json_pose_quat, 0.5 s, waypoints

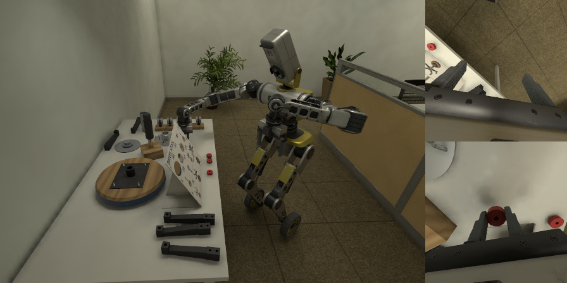R 475 -402 75, 1 0 -100, -86 50 0, 33. L 414 208 303, 0 0 -100, 0 100 0, 110. Base. Camera 1160 715 839, -55 -67 -51, -77 63 1
{"right": {"position": [0.475, -0.402, 0.075], "rotation": [0.003, -0.499, 0.867, -0.001], "gripper": 0.033}, "left": {"position": [0.414, 0.208, 0.303], "rotation": [0.000, 0.000, -1.000, 0.000], "gripper": 0.110}, "base": [0.000, 0.000, 0.000]}

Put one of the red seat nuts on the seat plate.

{"right": {"position": [0.450, -0.454, 0.175], "rotation": [0.002, -0.498, 0.867, 0.001], "gripper": 0.028}}
